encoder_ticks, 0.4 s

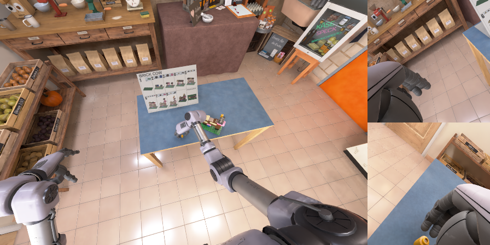R joints 25 -3 68 34 -86 -80, 526 -143 25, 0 1 -100, 15 99 1, 26, tips 15 26 124, 22 67 125, 5 67 126, -11 40 66, -27 37 59. L joints 11 36 130 32 -97 22, 470 365 307, 0 0 -100, -100 0 0, 96, tips 15 12 123, 26 -105 124, 5 -106 125, -16 -106 122, -40 -102 103. Torso joints 528. Base. Head -23 62. Camera 219 -25 842, 43 -18 -88, -39 -92 0
2333,2017,2819,2439,1064,1134,26,15,26,124,22,67,125,5,67,126,-11,40,66,-27,37,59,2169,2452,3526,2408,941,2299,96,15,12,123,26,-105,124,5,-106,125,-16,-106,122,-40,-102,103,528,0,0,2048,1788,2754

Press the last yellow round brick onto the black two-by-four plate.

2330,2018,2816,2440,1069,1131,26,15,26,124,23,68,125,5,67,126,-11,40,66,-27,37,60,2169,2453,3526,2408,941,2300,96,15,12,123,26,-105,124,5,-106,125,-16,-106,122,-40,-102,103,528,0,0,2048,1789,2754
